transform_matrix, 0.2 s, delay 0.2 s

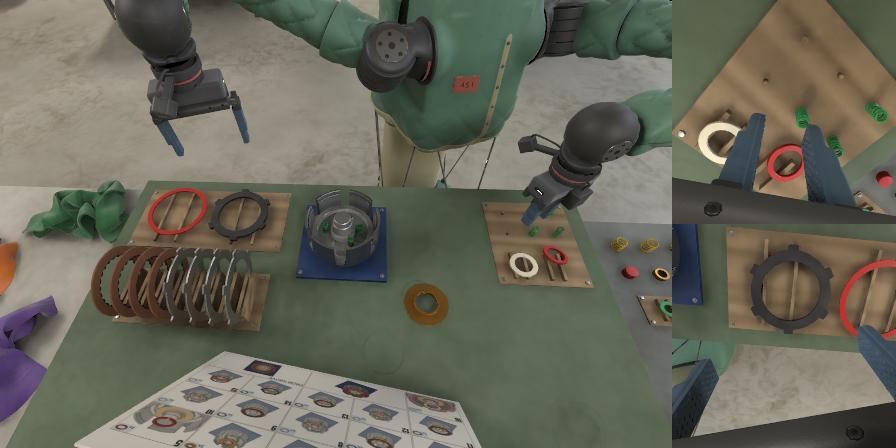R 326 -665 231, 0 0 -100, 0 -100 0, 110. L 548 -78 77, 0 0 -100, -20 98 0, 30. Camera 839 -536 629, -56 10 -82, 24 97 -5
right matrix: 1.000 0.000 -0.001 0.326 0.000 -1.000 0.002 -0.665 -0.001 -0.002 -1.000 0.231; gripper: 0.110
left matrix: -0.979 -0.205 -0.003 0.548 -0.205 0.979 0.000 -0.078 0.002 0.000 -1.000 0.077; gripper: 0.030

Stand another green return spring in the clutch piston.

right matrix: 1.000 0.000 -0.002 0.326 0.000 -1.000 0.003 -0.666 -0.002 -0.003 -1.000 0.231
left matrix: -0.979 -0.204 -0.002 0.552 -0.204 0.979 -0.001 -0.057 0.002 0.000 -1.000 0.057
